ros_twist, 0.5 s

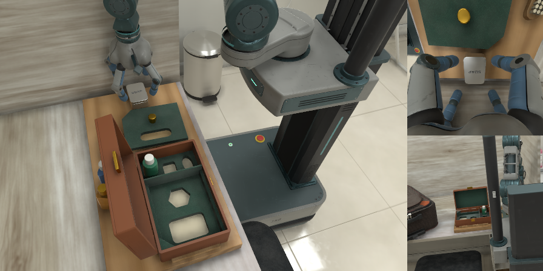R 479 -30 92, 1 -7 -100, 76 -65 5, 93, tips 0 -56 158, 56 0 158, 0 56 158, -56 0 157. Base. Camera 503 662 698, -21 -59 -78, -96 27 5

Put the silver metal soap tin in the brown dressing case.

twist: {linear: {x: -0.001, y: 0.000, z: -0.056}, angular: {x: 0.00, y: 0.00, z: -0.02}}
gripper: {position: 0.084}
thumb: {thumb_x: 0.000, thumb_y: 0.009, thumb_z: -0.001}
index: {index_x: -0.011, index_y: 0.000, index_z: -0.001}
middle: {middle_x: 0.000, middle_y: -0.012, middle_z: -0.001}
ring: {ring_x: 0.011, ring_y: 0.000, ring_z: -0.001}
cmd_vel: {linear: {x: 0.000, y: 0.000}, angular: {z: 0.000}}
